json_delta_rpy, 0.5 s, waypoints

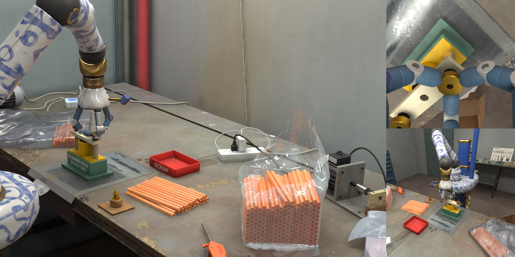R 482 152 123, 0 0 -100, -97 -23 0, 20, tips 0 -18 132, 15 9 132, -15 9 132. Base. Camera -387 -1312 718, 61 72 -32, 77 -64 2

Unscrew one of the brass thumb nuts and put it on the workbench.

{"arm": {"position": {"x": 0.8, "y": 1.5, "z": 0.9}, "rotation": {"roll": 0.1, "pitch": 0.3, "yaw": -24.3}, "grip": 0.19, "thumb": {"thumb_x": 0.0, "thumb_y": -3.8, "thumb_z": 0.2}, "index": {"index_x": 3.6, "index_y": 2.0, "index_z": 0.3}, "middle": {"middle_x": -3.2, "middle_y": 2.3, "middle_z": 0.5}}}
